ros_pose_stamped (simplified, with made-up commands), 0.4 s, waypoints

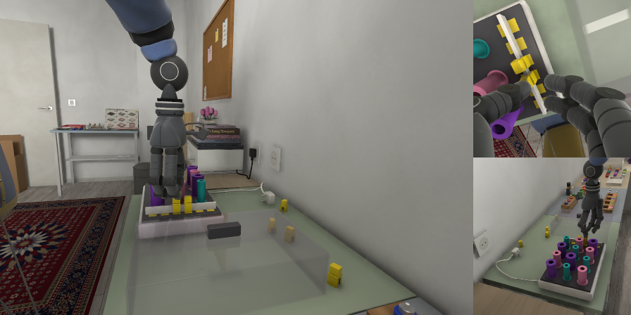R 594 -186 108, 0 0 -100, -41 -91 0, 17, tips 0 -39 176, 15 0 170, -15 0 171. Base. Camera 556 -750 301, 32 93 -18, 95 -32 4
pose: {position: {x: 0.5941, y: -0.1855, z: 0.1081}, orientation: {x: -0.978, y: 0.209, z: 0.002, w: 0.002}}
gripper: {position: 0.0165}
thumb: {thumb_x: 0.0000, thumb_y: -0.0392, thumb_z: 0.1759}
index: {index_x: 0.0152, index_y: -0.0003, index_z: 0.1700}
middle: {middle_x: -0.0152, middle_y: 0.0000, middle_z: 0.1709}
base: {forward: 0.0000, left: 0.0000, turn_left: 0.000}

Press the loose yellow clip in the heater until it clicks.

pose: {position: {x: 0.5939, y: -0.1856, z: 0.0925}, orientation: {x: -0.978, y: 0.210, z: 0.002, w: 0.000}}
gripper: {position: 0.0181}
thumb: {thumb_x: 0.0000, thumb_y: -0.0408, thumb_z: 0.1777}
index: {index_x: 0.0152, index_y: -0.0002, index_z: 0.1698}
middle: {middle_x: -0.0152, middle_y: 0.0005, middle_z: 0.1710}
